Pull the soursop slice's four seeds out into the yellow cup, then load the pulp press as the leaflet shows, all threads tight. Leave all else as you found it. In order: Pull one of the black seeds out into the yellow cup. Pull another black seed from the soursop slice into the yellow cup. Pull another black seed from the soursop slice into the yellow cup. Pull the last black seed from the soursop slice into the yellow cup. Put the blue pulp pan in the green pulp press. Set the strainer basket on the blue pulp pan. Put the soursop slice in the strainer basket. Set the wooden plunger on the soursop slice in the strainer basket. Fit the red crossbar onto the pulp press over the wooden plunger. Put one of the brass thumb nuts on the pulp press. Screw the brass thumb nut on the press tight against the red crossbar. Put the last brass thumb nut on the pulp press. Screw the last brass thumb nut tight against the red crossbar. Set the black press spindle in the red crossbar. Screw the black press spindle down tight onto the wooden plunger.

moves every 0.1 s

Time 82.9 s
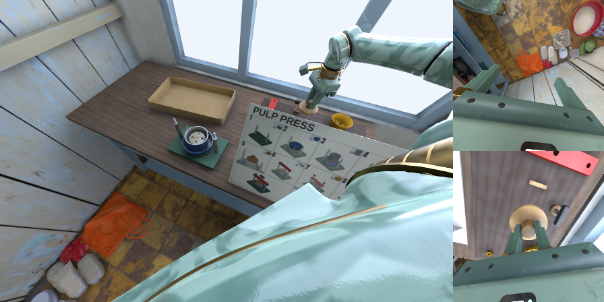C558 R584606372501600500490500600025e617535308 L352557218500600499412499453110e404526264 E472558

R435494491
R436498492e478493523
R436499492e474492525
R436498492
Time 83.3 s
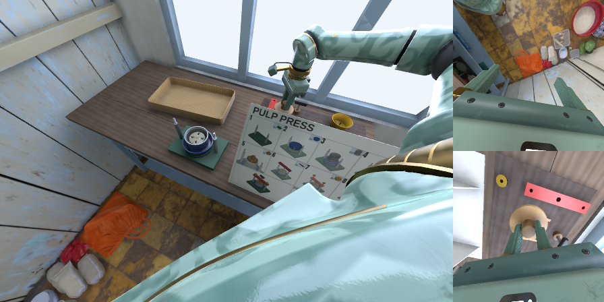C558 R557605369501600500490500600025e608532317 L352557218500600499412499453110e404526264 E472558

R436499491
R436499491
R437500490
R437499490
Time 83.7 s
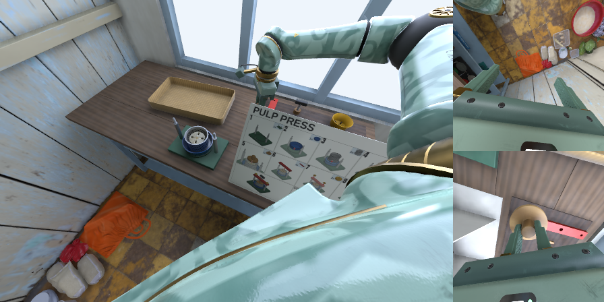C558 R530604365500600500490500600025e593531328 L353557218499600499412499453110e404526264 E472558

R438499489
R438498487
R438498485
R439498483501501500500
